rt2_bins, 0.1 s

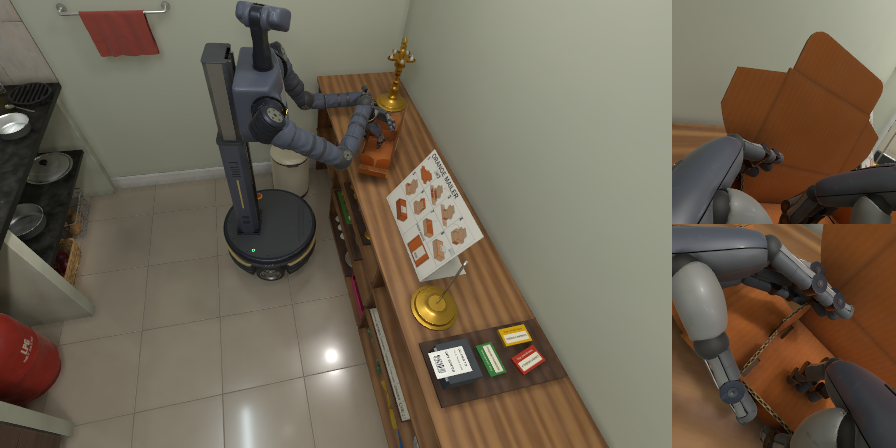R 506 104 32, -31 9 -95, 94 -9 -32, 52, tips 24 42 123, 21 110 122, 6 108 121, -12 107 120, -28 108 100. L 563 135 79, -22 -93 -30, -92 30 -25, 96, tips 16 13 122, 21 -107 124, 4 -107 124, -14 -109 121, -28 -106 101. Base. Camera 189 -1263 1186, 9 59 -80, 100 -6 7

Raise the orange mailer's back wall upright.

0 128 128 128 128 128 128 123 128 128 128 128 128 128 128 128 128 128 128 128 128 128 128 128 128 127 128 123 129 1 128 128 128 128 128 128 128 128 128 128 128 128 128 128 128 128 128 128
